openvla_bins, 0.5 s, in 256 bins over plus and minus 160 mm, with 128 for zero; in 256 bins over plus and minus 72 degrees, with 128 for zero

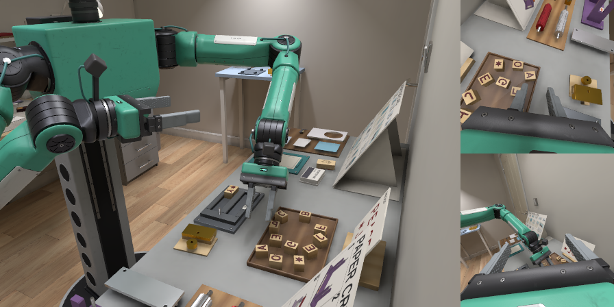R -98 -83 648, 83 -19 53, 56 33 -76, 110. L 68 148 841, -18 95 -24, -95 -10 29, 38. Base. Camera 562, -3 -91 -41

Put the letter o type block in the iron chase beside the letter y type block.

128 128 128 128 128 128 255 150 159 71 127 123 126 88 128 128 128
